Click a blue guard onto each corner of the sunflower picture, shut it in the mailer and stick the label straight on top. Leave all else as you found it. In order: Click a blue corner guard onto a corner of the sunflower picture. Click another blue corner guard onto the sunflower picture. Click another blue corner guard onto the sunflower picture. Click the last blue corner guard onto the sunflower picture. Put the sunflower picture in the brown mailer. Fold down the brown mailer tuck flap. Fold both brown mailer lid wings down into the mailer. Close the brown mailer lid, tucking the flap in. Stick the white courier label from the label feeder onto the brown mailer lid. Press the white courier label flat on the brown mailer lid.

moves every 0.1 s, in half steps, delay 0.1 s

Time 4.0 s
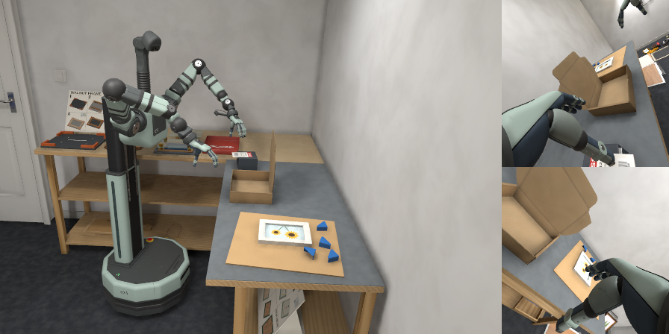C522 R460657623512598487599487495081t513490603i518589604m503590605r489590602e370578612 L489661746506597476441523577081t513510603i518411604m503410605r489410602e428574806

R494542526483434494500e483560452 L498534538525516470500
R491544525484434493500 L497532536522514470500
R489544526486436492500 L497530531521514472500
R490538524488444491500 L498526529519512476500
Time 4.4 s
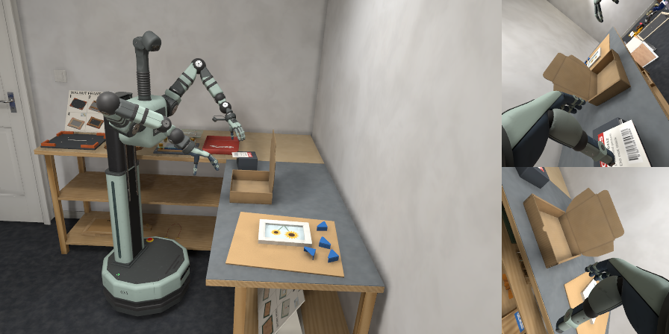C522 R459666629524596485589484542081t513490603i518589604m503590605r489590602e367590603 L490667753525596491455520587081t513510603i518411604m503410605r489410602e428575805

R493530520491452491500 L498524526516510480500
R495520512494470494500 L498516517510508485500
R496506505498488497500 L498506508
R497500502
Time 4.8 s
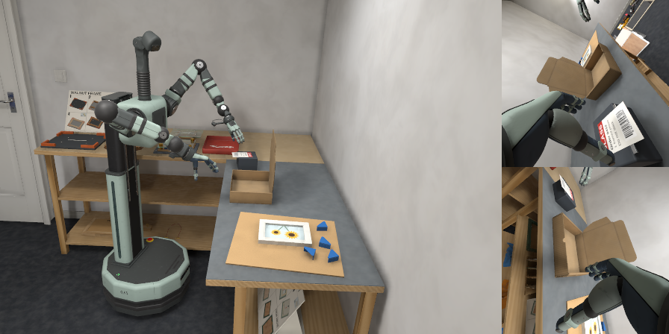C522 R458671631532594487577482562081t513490603i518589604m503590605r489590602e366595601 L490671757535594497462517591081t513510603i518411604m503410605r489410602e429576806

hold
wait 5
R497498502 L497498502
R495496503
L497498502
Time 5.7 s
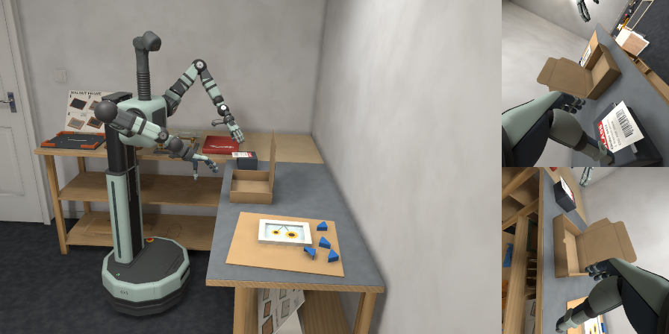C522 R458671631532594487577482562081t513490603i518589604m503590605r489590602e366595601 L490671757535594496462518591081t513510603i518411604m503410605r489410602e429576806

hold
hold
hold
B502497499
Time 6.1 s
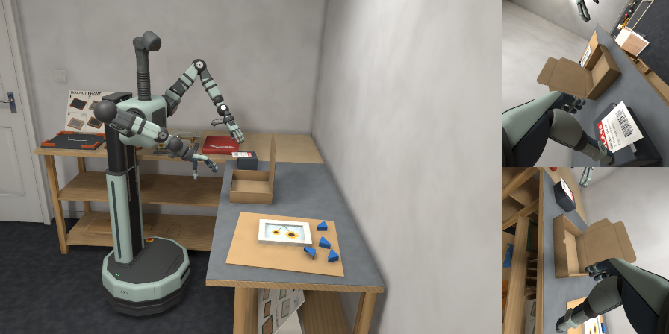C522 R458671631532594487577482562081t513490603i518589604m503590605r489590602e366595601 L490671757535594496462518591081t513510603i518411604m503410605r489410602e429576806

B506490497
B512481495
B517471492
B522462490
